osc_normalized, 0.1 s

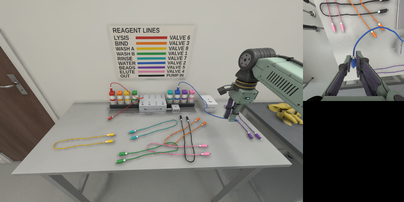R 648 -309 1013, -5 -5 -100, 100 -8 -5, 13. Base. Head 6 36. Camera 244 9 1363, 81 8 -58, 10 -100 0

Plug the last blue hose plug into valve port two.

[0.017, 0.052, 0.062, 0.013, -0.001, 0.258, 1.00, 0.000, 0.000, 0.000, 0.000, 0.000]
